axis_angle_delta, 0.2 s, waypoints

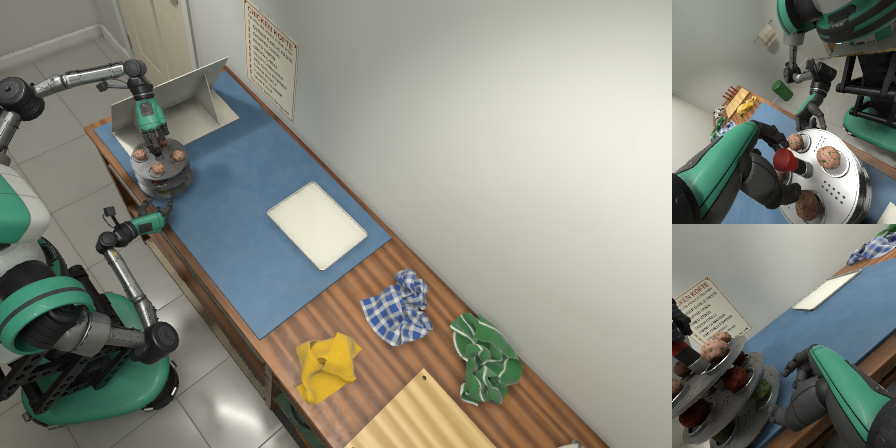R 459 64 56, 62 71 -33, 75 -66 0, 29, tips 15 16 124, 15 77 126, 6 43 74, -10 40 66, -22 39 60. L 532 162 207, 4 -10 -99, 37 92 -8, 54, tips 15 -13 124, 24 -81 126, 6 -81 125, -10 -40 66, -21 -39 59. Base. Camera 226 -820 1354, 42 31 -85, 74 -65 13

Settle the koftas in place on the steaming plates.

right position: 1.0 1.1 -0.1; rotation: 0.10 -0.03 0.99 0.3; thumb: 0.0 0.0 0.0; index: 0.0 0.0 0.0; middle: 0.0 0.0 0.0; ring: 0.0 0.0 0.0; little: 0.0 0.0 -0.1
left position: -0.1 0.0 3.3; gripper: 5.4; thumb: 0.0 0.0 0.0; index: 0.0 0.0 0.0; middle: 0.0 0.0 0.0; ring: 0.0 0.0 0.0; little: 0.0 0.0 0.0
base: 0.0 0.0 0.0
